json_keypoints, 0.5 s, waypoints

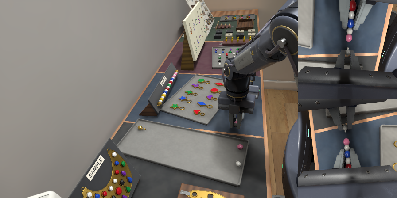R 350 -47 856, -2 57 -82, 100 4 0, 15. L 346 28 871, -1 0 -100, -100 -7 1, 12. Base. Camera 205 719 1440, 49 -69 -53, -85 -50 -14
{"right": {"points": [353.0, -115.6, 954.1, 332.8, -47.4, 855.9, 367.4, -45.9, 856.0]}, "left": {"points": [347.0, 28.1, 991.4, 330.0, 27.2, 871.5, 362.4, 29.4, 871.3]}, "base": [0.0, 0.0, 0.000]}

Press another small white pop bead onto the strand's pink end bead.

{"right": {"points": [352.7, -115.4, 953.8, 340.2, -47.2, 855.3, 360.2, -46.4, 855.4]}, "left": {"points": [347.2, 21.0, 975.7, 336.3, 20.3, 855.7, 356.5, 21.7, 855.6]}, "base": [-0.1, -0.1, 0.000]}
